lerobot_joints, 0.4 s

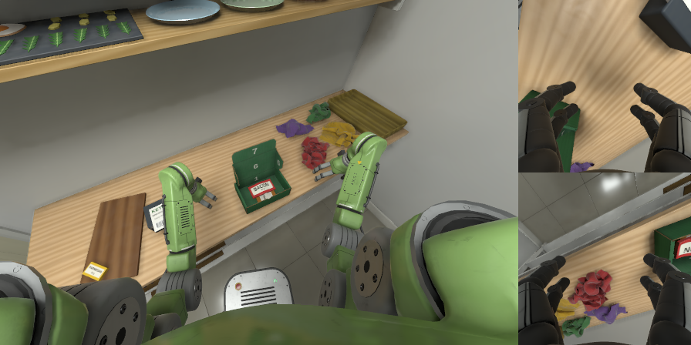R joints 30 -11 55 73 140 137 13, 488 -378 1016, 24 8 -97, 0 100 9, 110, tips 18 -63 147, 18 63 147, -18 63 147, -18 -63 147. L joints 0 -14 34 101 130 137 3, 469 191 981, 22 -3 -97, 57 81 11, 81, tips 18 48 147, 18 -49 146, -18 -48 146, -18 49 146. Torso joints 826. Base. Camera 105 -11 1661, 56 -7 -83, -13 -99 0
{"right_j1.pos": 30.2, "right_j2.pos": -10.7, "right_j3.pos": 54.9, "right_j4.pos": 73.4, "right_j5.pos": 140.1, "right_j6.pos": 136.8, "right_j7.pos": 13.4, "right_grip.pos": 87, "right_thumb_x.pos": 18.4, "right_thumb_y.pos": -62.7, "right_thumb_z.pos": 146.7, "right_index_x.pos": 18.4, "right_index_y.pos": 62.9, "right_index_z.pos": 146.7, "right_middle_x.pos": -18.4, "right_middle_y.pos": 62.9, "right_middle_z.pos": 146.8, "right_ring_x.pos": -18.4, "right_ring_y.pos": -63.1, "right_ring_z.pos": 146.6, "left_j1.pos": 0.3, "left_j2.pos": -14.3, "left_j3.pos": 33.9, "left_j4.pos": 100.9, "left_j5.pos": 130.0, "left_j6.pos": 137.2, "left_j7.pos": 2.8, "left_grip.pos": 64, "left_thumb_x.pos": 18.3, "left_thumb_y.pos": 48.4, "left_thumb_z.pos": 146.5, "left_index_x.pos": 18.4, "left_index_y.pos": -48.7, "left_index_z.pos": 146.2, "left_middle_x.pos": -18.4, "left_middle_y.pos": -48.4, "left_middle_z.pos": 146.3, "left_ring_x.pos": -18.4, "left_ring_y.pos": 48.6, "left_ring_z.pos": 146.2, "t1.pos": 826.1, "forward.pos": 0.0, "left.pos": 0.0, "turn_left.pos": 0.0}

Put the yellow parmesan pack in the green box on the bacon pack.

{"right_j1.pos": 30.3, "right_j2.pos": -10.9, "right_j3.pos": 55.0, "right_j4.pos": 73.5, "right_j5.pos": 140.1, "right_j6.pos": 137.0, "right_j7.pos": 13.2, "right_grip.pos": 87, "right_thumb_x.pos": 18.4, "right_thumb_y.pos": -62.7, "right_thumb_z.pos": 146.7, "right_index_x.pos": 18.4, "right_index_y.pos": 62.3, "right_index_z.pos": 146.6, "right_middle_x.pos": -18.4, "right_middle_y.pos": 62.9, "right_middle_z.pos": 146.9, "right_ring_x.pos": -18.4, "right_ring_y.pos": -62.1, "right_ring_z.pos": 147.1, "left_j1.pos": 12.3, "left_j2.pos": -8.2, "left_j3.pos": 38.2, "left_j4.pos": 87.6, "left_j5.pos": 127.6, "left_j6.pos": 138.0, "left_j7.pos": -25.8, "left_grip.pos": 64, "left_thumb_x.pos": 18.3, "left_thumb_y.pos": 48.3, "left_thumb_z.pos": 146.6, "left_index_x.pos": 18.4, "left_index_y.pos": -48.8, "left_index_z.pos": 146.2, "left_middle_x.pos": -18.4, "left_middle_y.pos": -48.3, "left_middle_z.pos": 146.2, "left_ring_x.pos": -18.4, "left_ring_y.pos": 48.3, "left_ring_z.pos": 146.2, "t1.pos": 826.1, "forward.pos": -0.1, "left.pos": 0.1, "turn_left.pos": 0.0}
